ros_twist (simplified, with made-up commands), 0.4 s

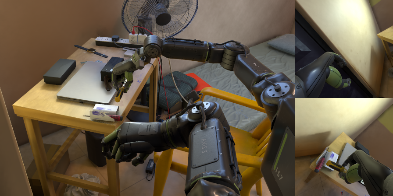R 495 -574 102, 7 -1 -100, 97 -25 7, 6, tips 15 32 124, 16 61 125, 7 45 63, -10 43 56, -22 42 50. L 461 -70 237, 37 -12 -92, -92 12 -38, 44, tips 15 -16 125, 24 -75 126, 6 -76 125, -10 -40 66, -22 -39 60. Camera 425 415 721, -3 -83 -56, -100 2 2

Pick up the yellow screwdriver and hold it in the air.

right_twist: {linear: {x: 0.040, y: 0.229, z: 0.036}, angular: {x: 0.02, y: 0.05, z: -0.15}}
right_gripper: {position: 0.000}
right_thumb: {thumb_x: 0.000, thumb_y: 0.000, thumb_z: 0.000}
right_index: {index_x: 0.000, index_y: 0.000, index_z: 0.000}
right_middle: {middle_x: 0.000, middle_y: 0.000, middle_z: 0.000}
right_ring: {ring_x: 0.000, ring_y: 0.000, ring_z: 0.000}
right_little: {little_x: 0.000, little_y: 0.000, little_z: 0.000}
left_twist: {linear: {x: 0.044, y: -0.067, z: -0.050}, angular: {x: -0.13, y: -0.52, z: -0.19}}
left_gripper: {position: 0.039}
left_thumb: {thumb_x: 0.000, thumb_y: -0.005, thumb_z: 0.000}
left_index: {index_x: 0.000, index_y: -0.001, index_z: -0.002}
left_middle: {middle_x: 0.002, middle_y: 0.001, middle_z: 0.000}
left_ring: {ring_x: 0.000, ring_y: 0.000, ring_z: 0.000}
left_little: {little_x: 0.000, little_y: -0.001, little_z: -0.003}
